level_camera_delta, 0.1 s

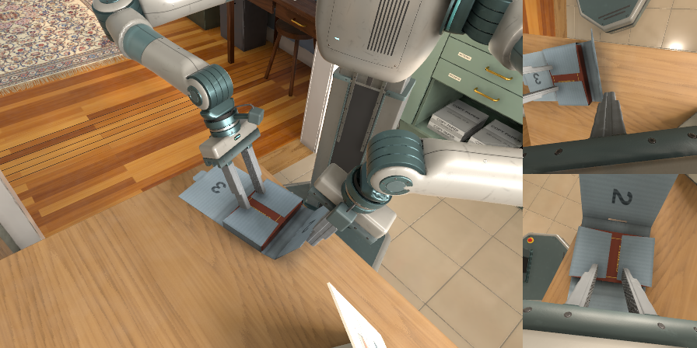R 11 629 536, 34 90 -26, -59 0 -80, 46. L 130 581 397, -25 95 18, 77 31 -56, 0. Base. Camera 669, 4 72 69, 100 -5 0

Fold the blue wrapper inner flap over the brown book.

R501509502501500500501 L471518521500500500500 B500500500
